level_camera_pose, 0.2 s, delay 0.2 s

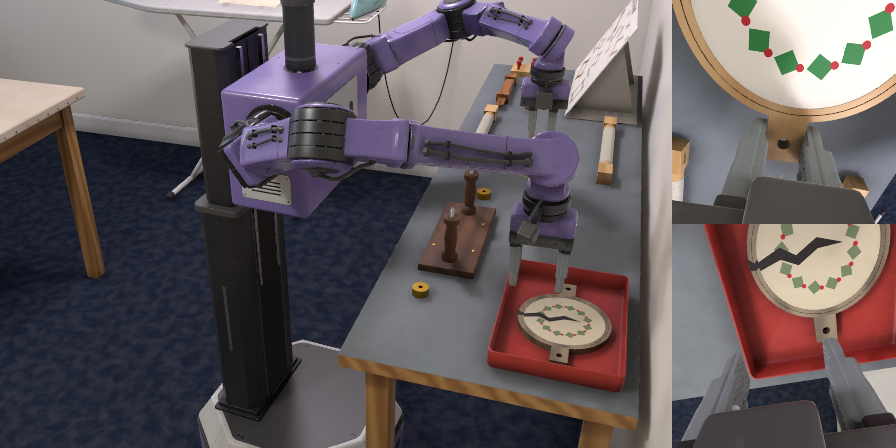R 305 684 998, 1 100 0, 95 -1 -32, 60. L 422 652 1488, 0 100 0, -96 0 27, 27. Base. Camera 1598, -1 50 87, 100 2 0
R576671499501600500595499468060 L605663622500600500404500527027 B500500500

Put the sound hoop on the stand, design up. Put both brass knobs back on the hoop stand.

R559662521500600500594500467060 L583662613500600500405500531000
